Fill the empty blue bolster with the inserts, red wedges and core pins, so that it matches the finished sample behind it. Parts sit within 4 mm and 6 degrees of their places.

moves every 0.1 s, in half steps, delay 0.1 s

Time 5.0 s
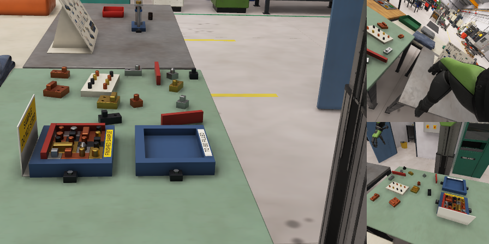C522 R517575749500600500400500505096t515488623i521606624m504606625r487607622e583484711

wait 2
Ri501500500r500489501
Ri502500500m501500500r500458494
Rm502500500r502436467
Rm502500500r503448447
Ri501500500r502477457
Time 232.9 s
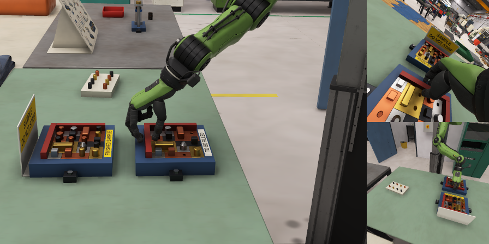C522 R483622526502600499400502495019t514529625i524564626m505563626r490541560e547557590

Rr500499504
Rr500500503
hold
Rt500501500
hold
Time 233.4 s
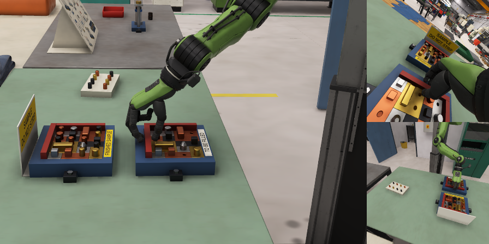C522 R484622526502600499400502495018t515530625i524563625m506563625r490540566e547557590

R501488498
R503468499501500503500
R502460501502500505500
R500468500
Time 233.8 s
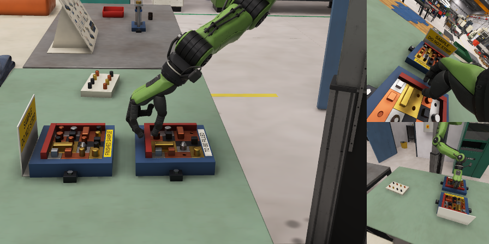C522 R484618526500600499400500495018t515531625i524563625m506563625r490540566e547557591

R500480500
hold
R500498500500500500500
hold
hold
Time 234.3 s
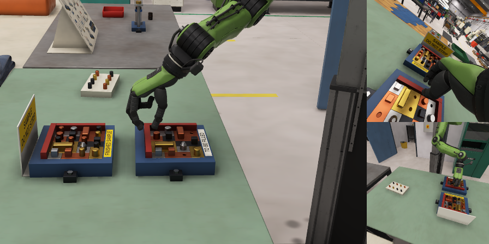C522 R484614526499600500400499495018t515531625i524563625m506563625r490540566e546556592

hold
hold
hold
R498502499
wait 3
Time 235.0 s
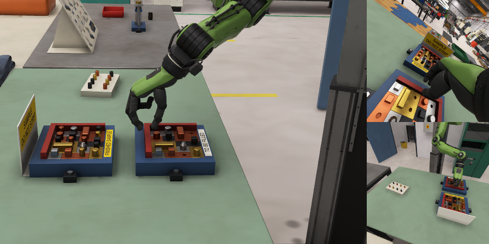C522 R483615526499600500400499495018t515531625i524563625m506563625r490540566e545556592

Rt500499500i500502501
Rt500490502i499512503m500493494
Rt500475502i496527502m499481476
Rt500464499i493535498m500481460
Rt501467496i494529495m500489459
Ri495517496m501498477
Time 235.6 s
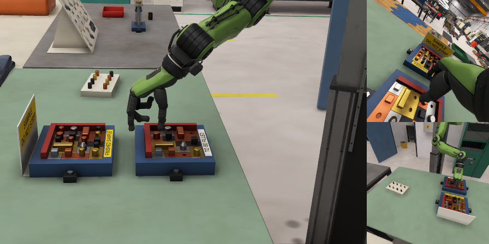C522 R483615526499600500400499495043t515509627i520589628m505544601r490540566e545556592

Rm501500491
Rt500497499m501501496
Rm500501496
hold
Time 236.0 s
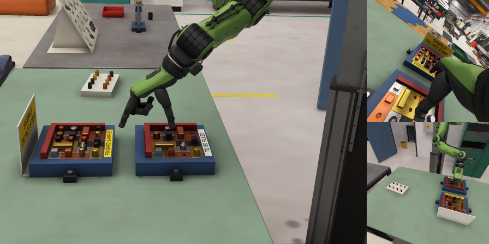C522 R483615526499600500400499495071t515488623i515606624m506543577r490540566e545556592

B501500498
B504500492
B509500482
B514500472
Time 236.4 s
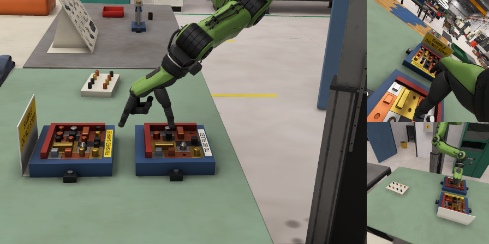C522 R483614527499600500400499496072t515488623i515606624m506543574r490540566e545556592

R498502499 B519499464
B524499455
B528499449
R500500500 B531498441
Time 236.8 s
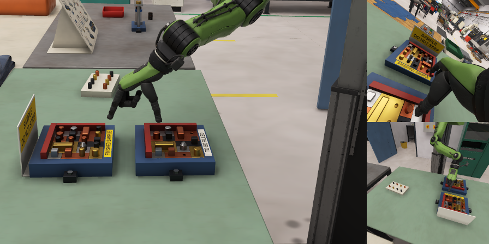C522 R473614538499600500400499507072t515488623i515606624m506543574r490540566e543556596

B533498434
R499500502 B536498430
R499500502 B538497427
B540497421
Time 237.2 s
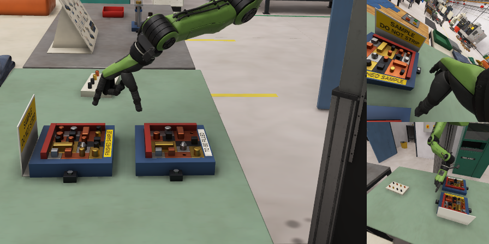C522 R461614559499600500404499526072t515488623i515606624m506543574r490540566e540556602

B541497421
R499500502500500500500 B540497422
R499500502 B540497422
B539497425
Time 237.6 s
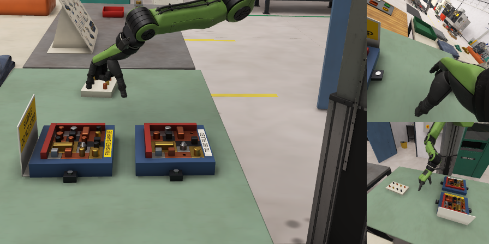C522 R450614588499600501413499549072t515488623i515606624m506543574r490540566e538556610

B537497429
B534498433
B531498440
B528498446
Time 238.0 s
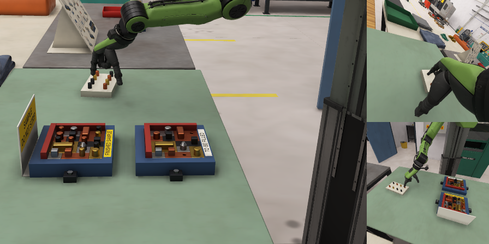C522 R447615615499600501426499567072t515488623i515606624m506543574r490540566e538556618

R502498501 B524498453
B519499463
R501498498 B515499472
B510499480
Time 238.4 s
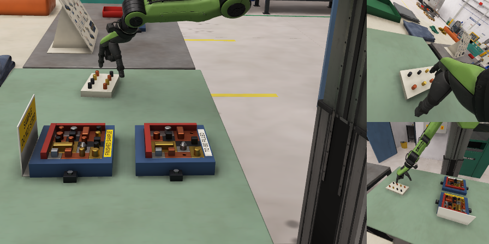C522 R449615633499600501436499577072t515488623i515606624m506543574r490540566e539556623

R501498498 B505499489
R501498498
hold
hold
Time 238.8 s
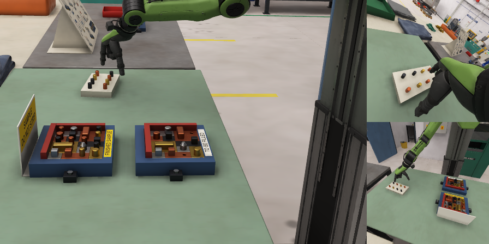C522 R449615637499600501439499579072t515488623i515606624m506543574r490540566e539556624

hold
hold
hold
hold
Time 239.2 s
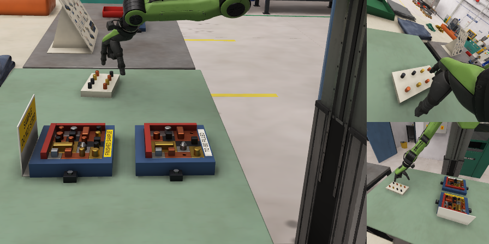C522 R449615638499600501439499579072t515488623i515606624m506543574r490540566e539556624

B500500500
hold
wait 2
R496500518504496495500t500514502i500492502
R491500537510492491500t500518502i500488502
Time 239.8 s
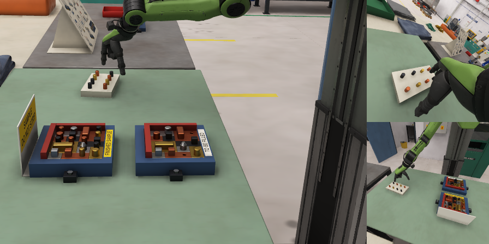C522 R449615638500600501439499579071t515488623i515606624m506543574r490540566e539556624

R484498556514486486500i500487501
R481500570517482483500t500511500i500488500
R485504571516482485500t500511500i500489500
R490508562514482486500t500513500i500488500
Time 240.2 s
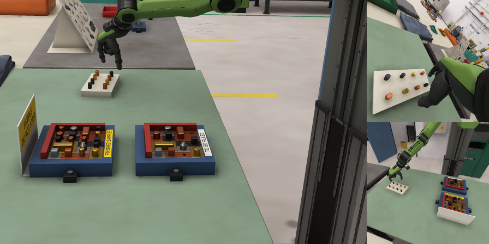C522 R446615651510599513430498572044t515507625i515589625m506543574r490540566e533553625

R496514545510484489500t500511500i500488500
R499518527504488495500t500509500i500488500
R500518511501494498500t500501500i500497500
R501512504500496500500t501510498i501489498m500500498r500500498
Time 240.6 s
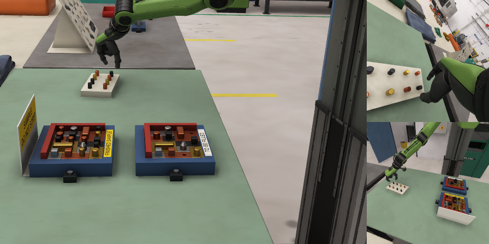C522 R445619660515597520423499564024t515520625i516574626m506543574r490540566e528550625

Rt500499500i500499500m501500500r500500501
Rt500509498i500490498m500500499r500500499
R500500500t499498500i499502500m500500501r500500501
Ri499501500
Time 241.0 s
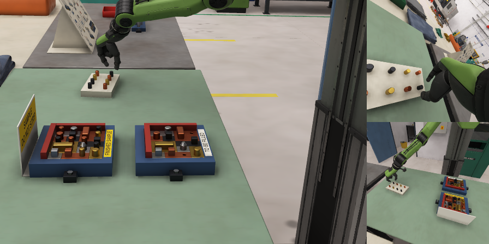C522 R445620661515597520422499563015t515526624i516568624m506543573r490540565e527550624

Rt500496501
hold
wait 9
R499510502t500506500i500497501
R497520501498498499500
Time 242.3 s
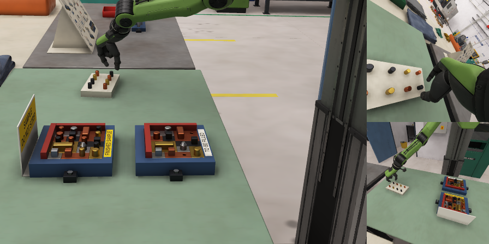C522 R445620661515597520422499563020t515522624i515571625m506543574r490540566e527550624

R498522499498496499500t500506500i500496500
R498520499500494500500t500505500i500493500
R500516500500494500500t500504500
R500508500t499504500i500494500
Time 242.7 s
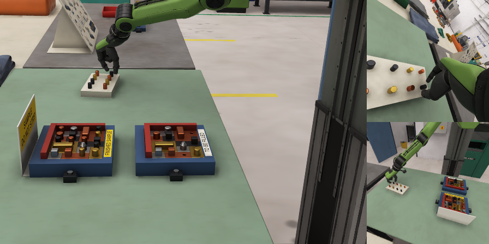C522 R445624661515597519421500561011t515529624i515567626m506543574r490540566e525550622

R501504498t500504500i501493500
Rt500504500i501493500
Rt500505500i501493500
Rt500501499i500497499
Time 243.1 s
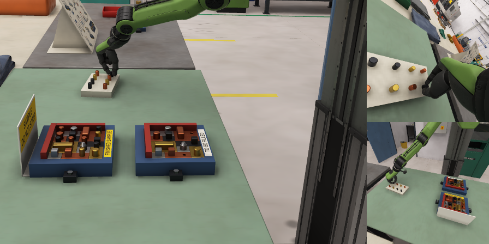C522 R445626661515597519420500560003t515533625i516559626m506543574r490540566e525551622

Rt501507498i501492497m500500499r500500499
Rt501512496i502487495m500500497r500500497
Rt502515495i503485494
Rm500500497r500500497
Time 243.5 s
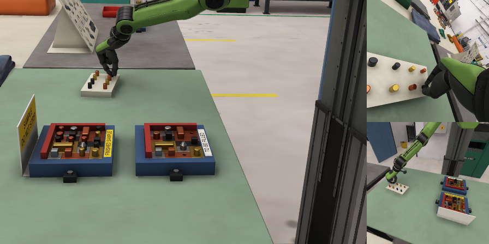C522 R445626661515597519420500560001t515534624i516557626m506543573r490540565e525551622

R500498500t501515495m500500497r500500497
Ri502485494m500500497
Rm500500497r500500497
hold
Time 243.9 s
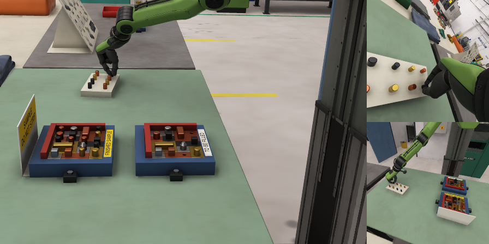C522 R445626661515597519420500560000t515535624i517557626m506544569r490540561e525551622

R500496500m500500497r500501497
R500482500502504501500
R501464498503508499500
R504448495503510499500t502514495m500501497r500501499
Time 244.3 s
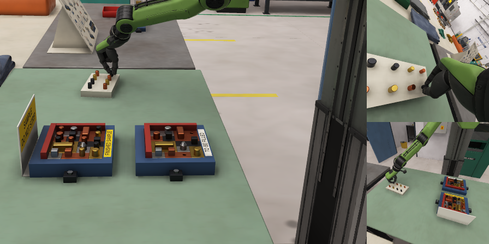C522 R445624661515597519421500561000t515535624i516557626m506544566r490541558e525550623

R505442491504506499500
R510452478508492501500
R518470462508478503500i502485495r500501499
R527486448508466503500
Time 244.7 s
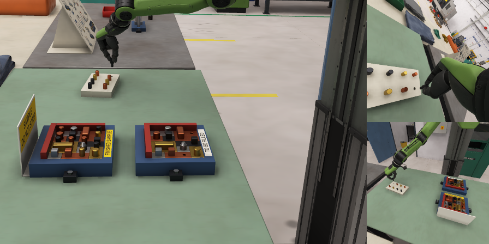C522 R446613659515596523422497562001t515535624i516557626m506545563r490542557e531550627

R538496437508460503500
R544502431504460501500
R547502428504462501500
R549502428502464501500
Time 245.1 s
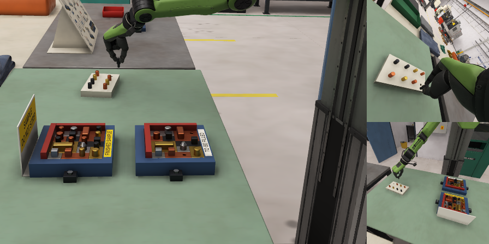C522 R454611646505595531408493538001t515535624i516557626m506545563r490543556e546552632

R553504430500464500500
R556504433498468499500
R559502436498470499500
R563502438499470497500
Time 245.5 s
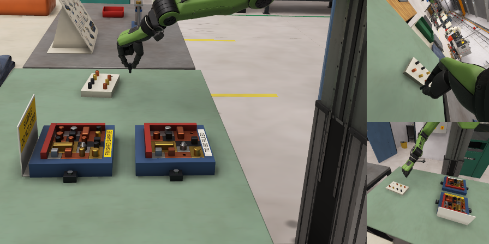C522 R465610632497595532401492512001t515535624i516557626m506545563r490543556e560551636

R563504442497472497500
R567504445497476497500
R571502449496478494500
R576502455496478492500
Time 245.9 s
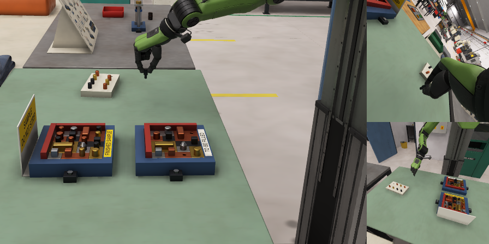C522 R478610620492595530401494491001t515535624i516557626m506545563r490543556e571548639

R576502461498480493500
R566500464498482495500
R555500467497484497500
R539500476497488497500
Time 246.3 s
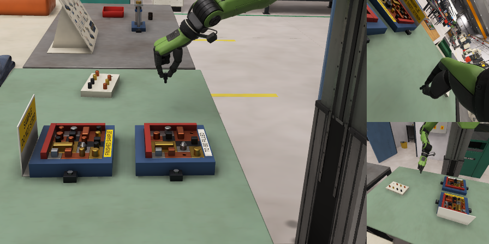C522 R493610611492596527403498476001t515535624i516557626m506545563r490543556e581543641

R523500485496492499500
R512500491
R505500498
hold
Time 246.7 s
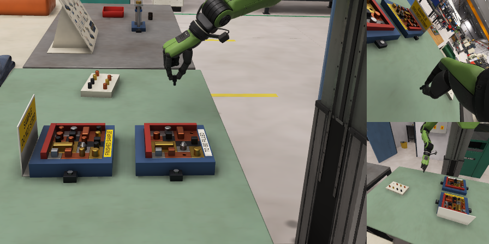C522 R498610607491597524405499470001t515535624i516557626m506545563r490543556e585541641

hold
B499500502
B498500508
B496500518
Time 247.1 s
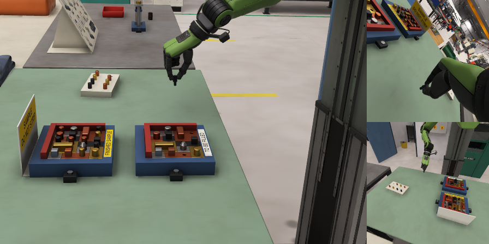C522 R499610606491597524405499469001t515535624i516557626m506545563r490543556e585541641

B494500528
B491500537
B489500545
R501498498 B487499552
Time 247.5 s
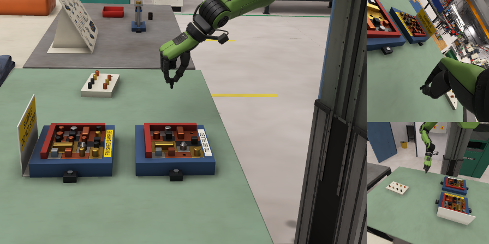C522 R496610598489597523408499461001t515535624i516557626m506545563r490543556e580541641

B486499559
B484499564
B483499569
R501500498 B482499574
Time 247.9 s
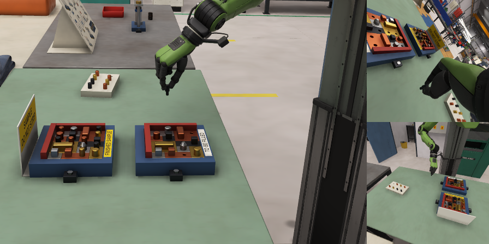C522 R493610582485597521417499444001t515535624i516557626m506545563r490543556e569541640

B482499578
B481498580
B481498580
B480498579
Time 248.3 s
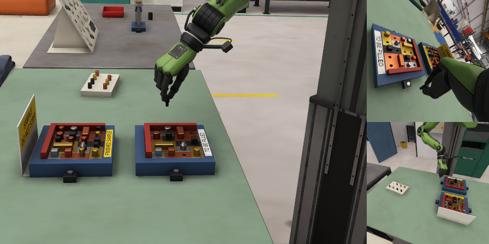C522 R495610561480597516433499426001t515535624i516557626m506545563r490543556e554541635

R500500500 B481498578
B482499575
B483499572
B484499568
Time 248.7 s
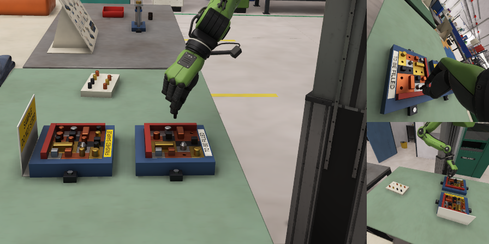C522 R501610541477597511452499412001t515535624i516557626m506545563r490543556e541542627

B485499563
Rt503514496i503485494 B486499556
B488499548
R499500502 B490499540
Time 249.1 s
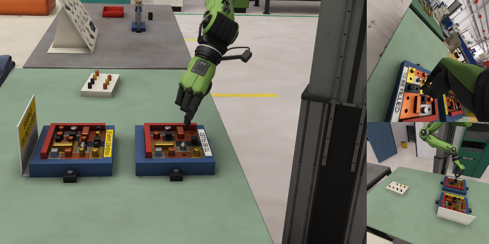C522 R509610527475597507469499405001t515535624i516556626m506545563r490543556e532542618

B492499532
B495499524
B497500515
R498500499
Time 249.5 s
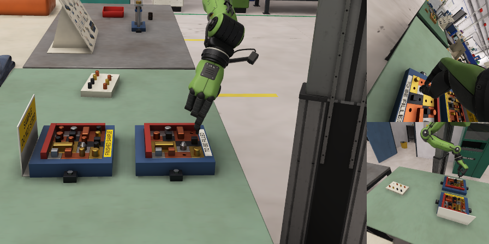C522 R513610521475597505478499403001t516534624i517556626m506545563r490543556e528541613

hold
hold
R500502500
R499516497501504498500
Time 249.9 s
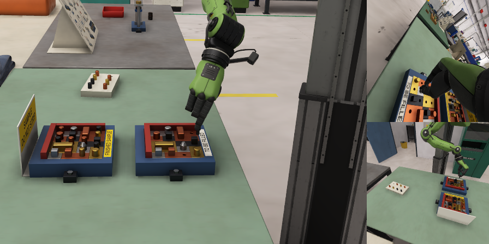C522 R513610521475597504478499402001t516534624i517556626m506545563r490543556e527541613

R498530495501510498500
R497528497501508498500
R497518497501506498500
R498508499
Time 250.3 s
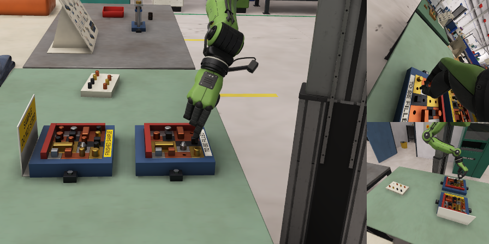C522 R513616520476597506473500404001t516534624i517556626m506545563r490543556e531545611

R500502500
hold
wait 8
R501504498
R499508497
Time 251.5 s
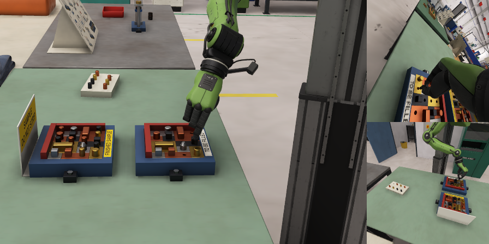C522 R513616520477597507472500404001t516534624i517556626m506545563r490543556e532546610

R499510497
R501508498
R501508498
R500508500
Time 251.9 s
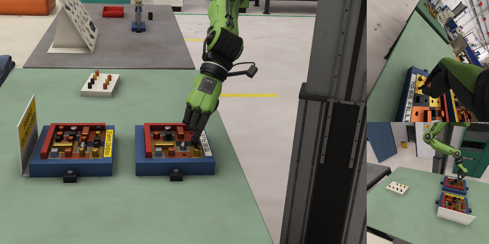C522 R512618519477597507472500404001t516534624i517556626m506545563r490543556e534548610

R500506500
R500506500
hold
hold
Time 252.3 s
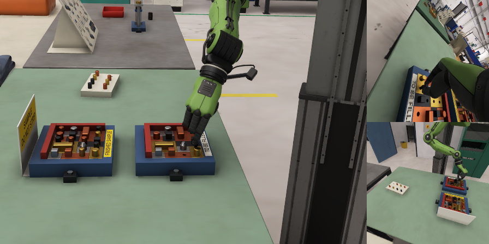C522 R512620519477597507472500404001t516534624i517556626m506545563r490543556e535549609

hold
R500508500t502508498i501493498
R502514501t500501500i500499500
R502512501t500499500i500501500
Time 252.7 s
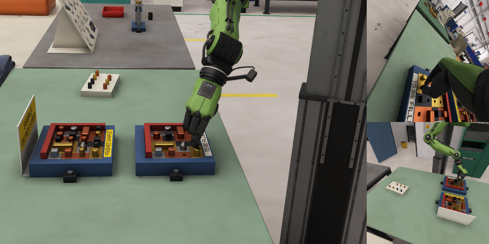C522 R512621519477597507472500404002t516534625i517557626m506545563r490543556e535549609

Rt500497500i500502500
Rt500496499i500503499
Ri500504500
Rt500497500i499504500
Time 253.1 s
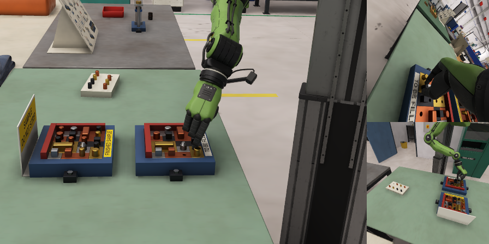C522 R512622519477597507472500404005t516532624i517558625m506545563r490543556e536550609

Ri499505500
Rt499496501
Ri499505501
R500496500t499491501i499512501m500500502r500499502
R496478505499498502500t499485501i499517501m500497504r500499505
R488460509t498484500i498517500m500499507r500497506
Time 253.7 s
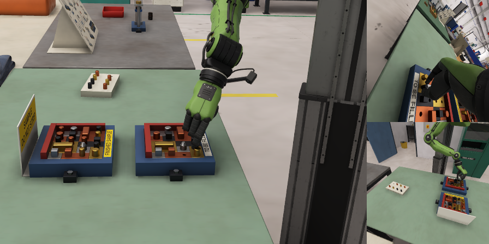C522 R512622519477597507472500404008t516530624i516562625m506545563r490542556e536550609

R462466510494504500500t498487500i499506500m500500506r500498506
R430484505489510496500t500499500i500497500m500501506r500499505
R407498505487514495500t500506500i500494500m500500505
R395502507491516497500r500501502
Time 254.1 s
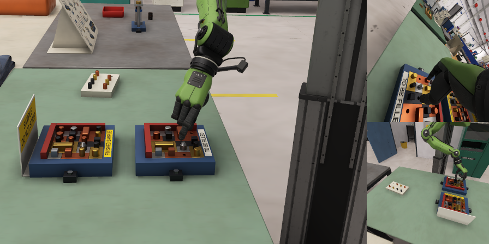C522 R504615521478597503470496405030t515515624i515576625m506544571r490540564e523540611

R395504513494516498500i500498500r500500501
R398504518496516501500t500502500r500500501
R399502525499518502500
R403502533501518503500
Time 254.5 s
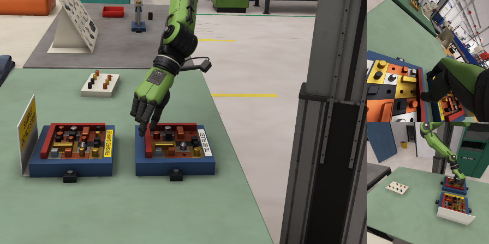C522 R481616524480598500458492409021t515522624i515572626m506543574r490540566e509529606

R404502542503518503500
R410502550504520506500
R413502558506520506500
R422502563507520505500
